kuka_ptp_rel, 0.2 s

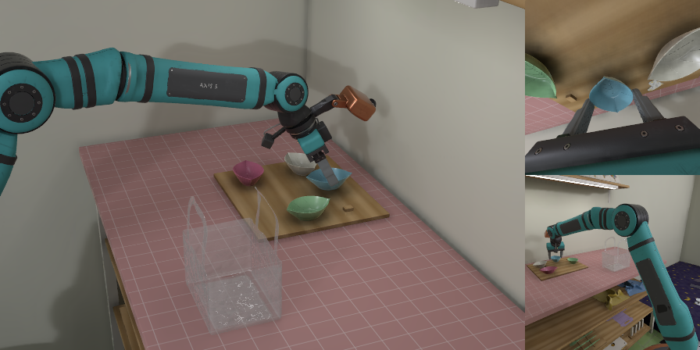R joints 5 25 79 -12 49 25, 994 -111 58, 43 -19 -88, 41 91 0, 69. Camera 53 -1253 790, 50 74 -45, 83 -56 0

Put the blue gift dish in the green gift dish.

PTP_REL {A1 1.27, A2 -2.12, A3 0.90, A4 2.83, A5 0.49, A6 -6.12}
GRIP(58.7)
